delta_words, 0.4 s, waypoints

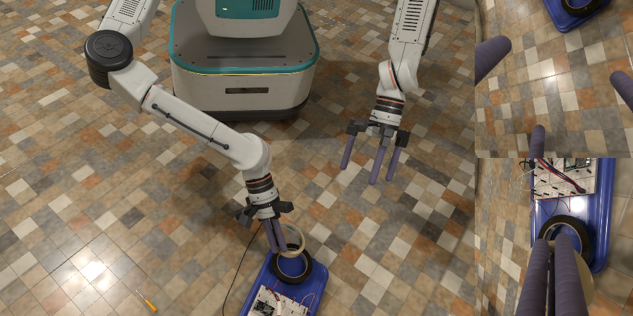R 135 802 392, 33 74 -58, -93 18 -31, 10. L 351 689 535, -18 78 -60, -71 31 63, 116. Camera 915, 3 77 64, 100 -4 0

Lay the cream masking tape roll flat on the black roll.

R right 5 down 23 near 29 tipaway 1 cw 10 tipright 12 close 2 L right 0
